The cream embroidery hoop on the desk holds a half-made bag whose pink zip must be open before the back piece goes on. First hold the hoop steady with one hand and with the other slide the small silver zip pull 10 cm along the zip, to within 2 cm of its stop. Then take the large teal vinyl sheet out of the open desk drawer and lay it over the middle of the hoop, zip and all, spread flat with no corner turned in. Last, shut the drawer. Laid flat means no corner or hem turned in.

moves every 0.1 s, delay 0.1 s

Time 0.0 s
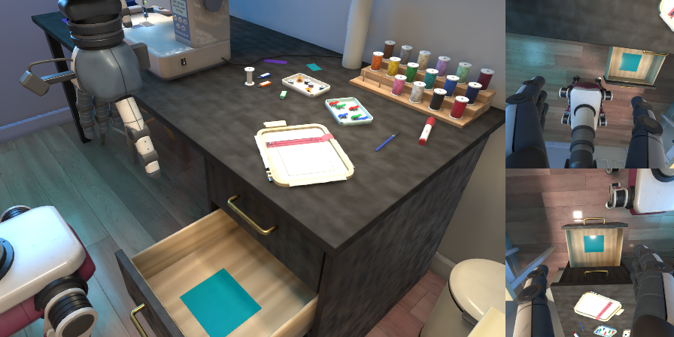C537 R454572364500600500432500573126t500425645i523574647m500574647r477574647e414457403 L421553466500600500568500427126t500576645i523426647m500426647r477426647e350477496

hold
R501501501
R506504503499500499500
R514509508499499498500e507504500
R523516515498498496500e512506499
R531523523498498494500e516510500
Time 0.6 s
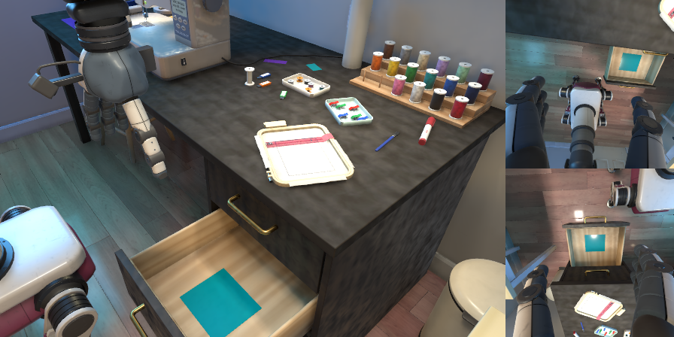C537 R457574365502600499432502573126t500425645i523574647m500574647r477574647e416458404 L421553466500600500568500427126t500576645i523426647m500426647r477426647e350477496

R536529534500499493500e519514501
R540534546502500491500e522517500
R542539559504501489500e525520499
R539541572507504488500e527523498
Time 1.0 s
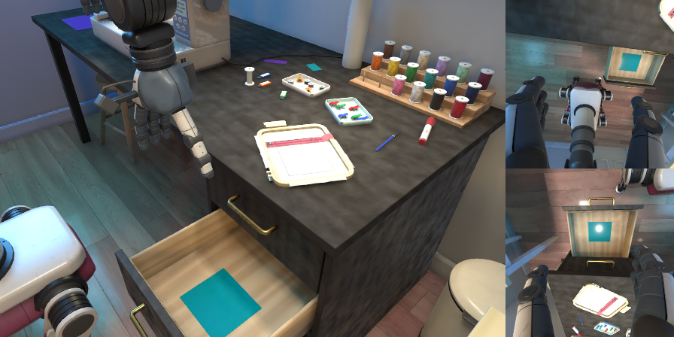C537 R472586379511599498431509572126t500425645i523574647m500574647r477574647e424465405 L421553466500600500568500427126t500576645i523426647m500426647r477426647e350477496

R535540584511509488500e529526496
R531536593515514488500e530528494
R526529596517520490500e532530490
R523519594519526492500e533532486 Le500501502
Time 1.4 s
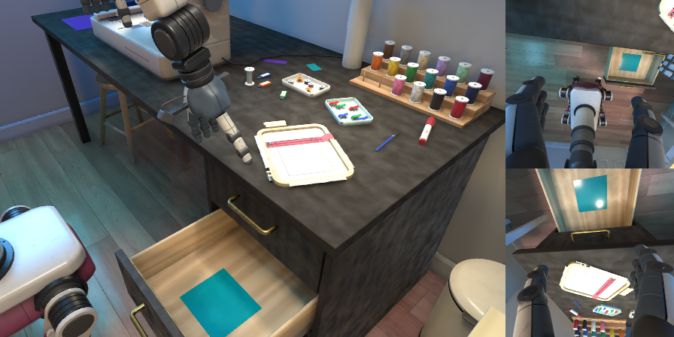C537 R487603414528596509442509581126t500425645i523574647m500574647r477574647e434477406 L421553466500600500568500427126t500576645i523426647m500426647r477426647e350477496

R524507588521532495500e530533486
R525498575521537498500e525536489
R525493558520541501500e520536490
R525491539519544505500e518535489
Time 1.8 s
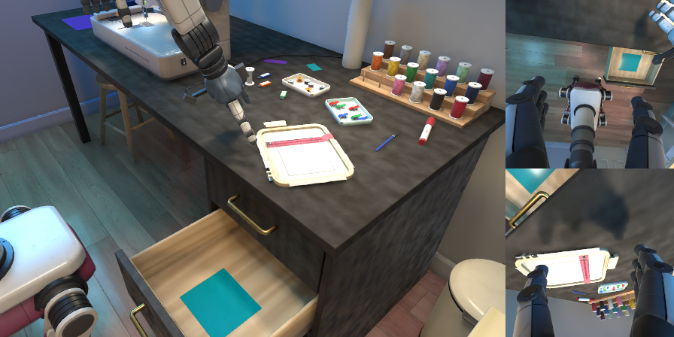C537 R498608453542589518492484598126t500425645i523574647m500574647r477574647e449496399 L421553466500600500568500427126t500576645i523426647m500426647r477426647e350477496

R526491520516545509500e517534487
R525491505513544511500e515531486
R522492492511542513500e513527485
R519494483509540514500e511524485
